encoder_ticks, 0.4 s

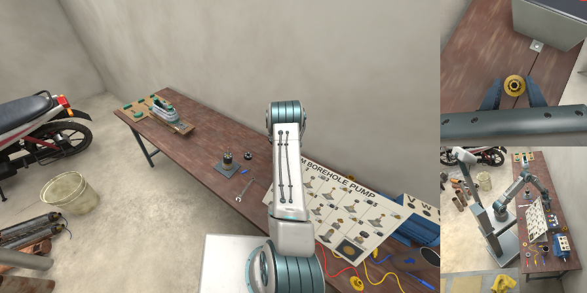R joints 0 57 -14 91 -34 36 -63, 597 -206 43, -6 -51 -86, -99 11 0, 38. Torso joints 602. Base. Camera 4 155 793, 68 4 -73, 6 -100 0
2045,2701,1889,3087,1665,2461,1333,38,602,0,0,2048

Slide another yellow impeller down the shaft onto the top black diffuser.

2044,2727,1886,3078,1662,2446,1345,38,602,0,0,2048
